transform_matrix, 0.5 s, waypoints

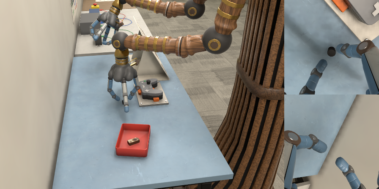R 712 -373 188, 48 31 -82, 88 -17 45, 33, tips 0 -26 163, 143 0 160, 0 26 163, -146 0 158. L 547 4 39, 0 0 -100, -99 -16 0, 36, tips 0 28 179, 146 0 157, 0 -28 179, -145 0 158. Base. Camera 422 1212 740, 3 -87 -49, -100 -2 -2
right matrix: 0.002 0.877 0.480 0.712 0.933 -0.175 0.314 -0.373 0.359 0.447 -0.819 0.188; gripper: 0.033; thumb: 0.000 -0.026 0.163; index: 0.143 0.000 0.160; middle: 0.000 0.026 0.163; ring: -0.146 0.000 0.158
left matrix: 0.161 -0.987 -0.003 0.547 -0.987 -0.161 0.001 0.004 -0.001 0.003 -1.000 0.039; gripper: 0.036; thumb: 0.000 0.028 0.179; index: 0.146 0.000 0.157; middle: 0.000 -0.028 0.179; ring: -0.145 0.000 0.158
base: 0.000 0.000 0.000

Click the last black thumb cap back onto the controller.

right matrix: 0.002 0.877 0.480 0.711 0.933 -0.175 0.314 -0.373 0.360 0.447 -0.819 0.189; thumb: 0.000 -0.026 0.164; index: 0.147 0.000 0.156; middle: 0.000 0.026 0.162
left matrix: 0.161 -0.987 0.000 0.547 -0.987 -0.161 -0.001 0.004 0.001 0.001 -1.000 0.020; thumb: 0.000 0.027 0.178; middle: 0.000 -0.029 0.179
